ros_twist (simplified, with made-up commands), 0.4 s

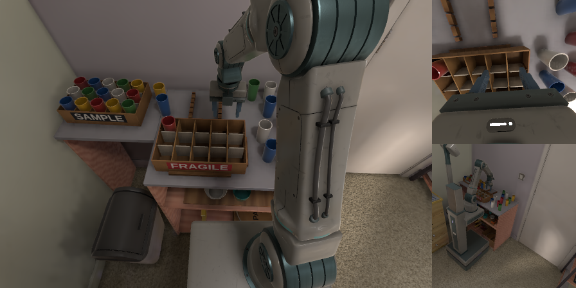R 517 114 144, 1 1 -100, -4 -100 -1, 67. Base. Head 0 54. Camera -4 150 685, 58 0 -81, 0 -100 0

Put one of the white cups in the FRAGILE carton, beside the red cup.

twist: {linear: {x: -0.009, y: -0.231, z: -0.003}, angular: {x: -0.01, y: 0.00, z: 0.00}}
gripper: {position: 0.067}
cmd_vel: {linear: {x: 0.000, y: 0.000}, angular: {z: 0.000}}
head: {pan: 0.00, tilt: 0.00}
